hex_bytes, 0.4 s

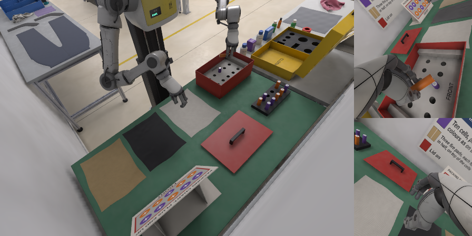R -75 703 651, 0 100 0, 68 0 -74, 56, tips 13 16 134, 26 90 135, 6 87 135, -10 43 72. L 251 737 1062, -7 100 7, -2 -7 100, 15, tips 16 -35 134, 26 -67 135, 7 -66 135, -11 -46 60. Base. Camera 1727, -9 79 61, 99 11 0

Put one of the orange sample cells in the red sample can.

A3B8146E080480D784A3280083580180079C8017FF7A68018008008008297B57AF8C4977766FEF800800800800800800800800800800800800800800800
